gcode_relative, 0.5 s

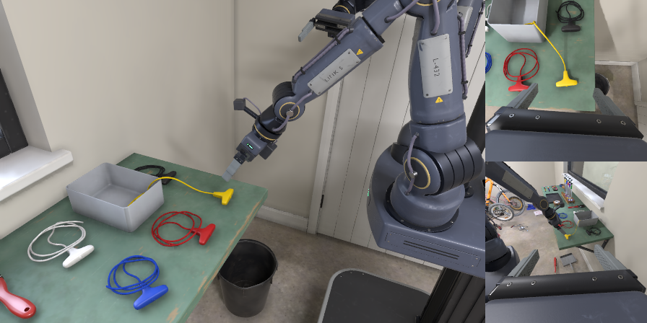R 414 -132 1210, 26 84 -47, 97 -24 10, 110. L 501 244 957, 51 4 -86, -3 -100 -6, 110. Camera 194 896 1402, 35 -78 -51, -91 -42 1

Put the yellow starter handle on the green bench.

T2 G91 G1 X-6.5 Y-0.8 Z10.8 A0.6 B-1.9 C-0.1 S110.0
